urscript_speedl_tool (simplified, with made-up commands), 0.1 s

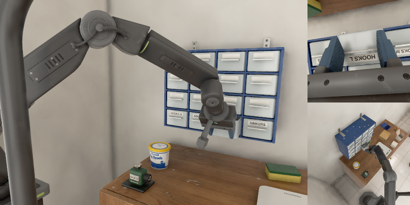R 218 209 684, 36 72 60, -86 0 51, 55. Camera 379, 0 17 99, 100 0 0

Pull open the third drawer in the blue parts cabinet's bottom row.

speedl(in_tool([0.059, 0.002, -0.057, 0.00, 0.00, 0.00]), a=5)
rq_move(121)
